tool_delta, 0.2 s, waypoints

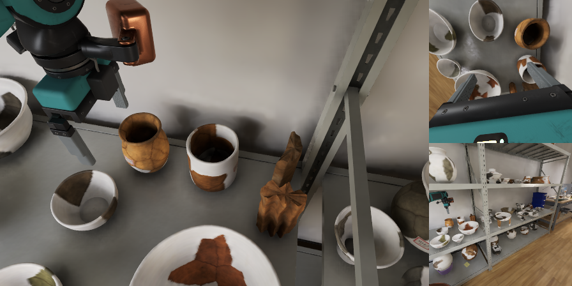R -178 343 300, 3 100 -1, 23 0 97, 110. Camera 1330, -1 79 61, 100 1 0

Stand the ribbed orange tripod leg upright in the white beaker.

R449505519500480500500
